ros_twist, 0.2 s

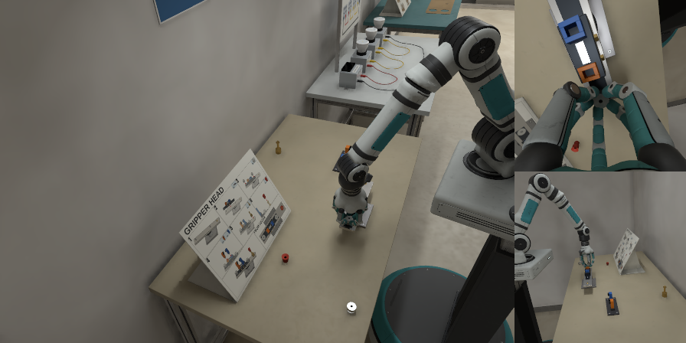R 388 271 94, 2 -13 -99, -41 90 -13, 22, tips 0 -17 146, 17 -5 146, 9 17 146, -14 13 146, -16 -8 146. Base. Camera 112 1068 1004, 49 -59 -64, -82 -57 -9

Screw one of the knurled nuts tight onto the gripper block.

twist: {linear: {x: -0.002, y: 0.000, z: -0.003}, angular: {x: -0.17, y: -0.29, z: -1.63}}
gripper: {position: 0.007}
thumb: {thumb_x: 0.000, thumb_y: 0.000, thumb_z: 0.000}
index: {index_x: -0.002, index_y: -0.003, index_z: -0.005}
middle: {middle_x: 0.006, middle_y: -0.003, middle_z: -0.001}
ring: {ring_x: 0.003, ring_y: 0.005, ring_z: -0.001}
little: {little_x: 0.000, little_y: 0.000, little_z: 0.000}
cmd_vel: {linear: {x: 0.000, y: 0.000}, angular: {z: 0.00}}
